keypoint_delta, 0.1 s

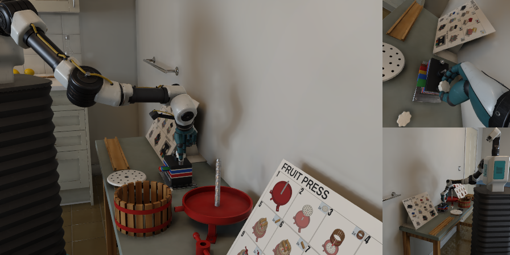R -31 474 1302, 0 100 0, 4 0 100, 26, tips 15 26 124, 24 68 125, 6 68 125, -10 40 64, -21 39 57. Base. Camera 596, 0 27 96, 100 -1 0

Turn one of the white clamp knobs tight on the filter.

R500500499491500518510500484t503517495i498490497m499490497r500500497l501501498 B500500500
